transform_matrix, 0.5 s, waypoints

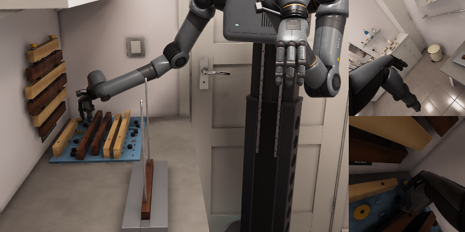R 262 -737 52, -2 -2 -100, -34 -94 3, 16, tips 17 24 124, 26 69 125, 6 44 75, -13 41 67. L 508 217 409, 0 0 -100, -94 -33 0, 96, tips 17 13 122, 29 -106 123, 6 -107 125, -18 -107 121. Camera 1424 490 627, -79 -51 -33, -54 84 -2
right matrix: 0.941 -0.338 -0.018 0.262 -0.338 -0.941 -0.020 -0.737 -0.010 0.025 -1.000 0.052; gripper: 0.016; thumb: 0.017 0.024 0.124; index: 0.026 0.069 0.125; middle: 0.006 0.044 0.075; ring: -0.013 0.041 0.067
left matrix: 0.330 -0.944 -0.001 0.508 -0.944 -0.330 0.003 0.217 -0.003 0.000 -1.000 0.409; gripper: 0.096; thumb: 0.017 0.013 0.122; index: 0.029 -0.106 0.123; middle: 0.006 -0.107 0.125; ring: -0.018 -0.107 0.121

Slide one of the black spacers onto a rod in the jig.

right matrix: 0.944 -0.330 -0.015 0.268 -0.330 -0.943 -0.028 -0.740 -0.005 0.031 -1.000 0.027; thumb: 0.017 0.023 0.124; middle: 0.006 0.044 0.074
left matrix: 0.331 -0.944 -0.001 0.509 -0.944 -0.331 0.003 0.216 -0.003 0.000 -1.000 0.409
